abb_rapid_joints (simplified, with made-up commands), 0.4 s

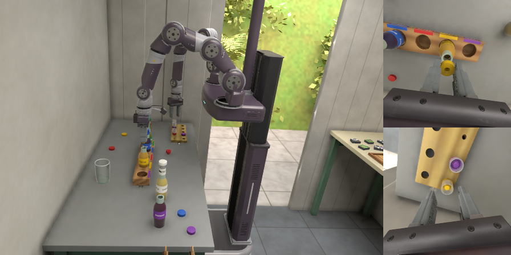R joints 43 35 54 88 -3 3 20, 277 -391 89, -1 0 -100, 87 50 0, 43. L joints -2 41 19 103 -1 18 3, 432 173 182, 0 1 -100, 0 100 1, 26. Torso joints 824. Base. Camera 334 1348 744, -9 -92 -39, -99 7 8
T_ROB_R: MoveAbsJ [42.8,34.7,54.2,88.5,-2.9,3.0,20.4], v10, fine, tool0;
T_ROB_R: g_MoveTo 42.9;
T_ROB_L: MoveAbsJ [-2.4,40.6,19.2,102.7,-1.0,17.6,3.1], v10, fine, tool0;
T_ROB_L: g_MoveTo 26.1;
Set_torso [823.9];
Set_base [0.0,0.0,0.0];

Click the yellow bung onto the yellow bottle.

T_ROB_L: MoveAbsJ [-2.1,45.7,20.9,99.7,-0.7,13.8,2.6], v100, fine, tool0;
T_ROB_L: g_MoveTo 0.0;
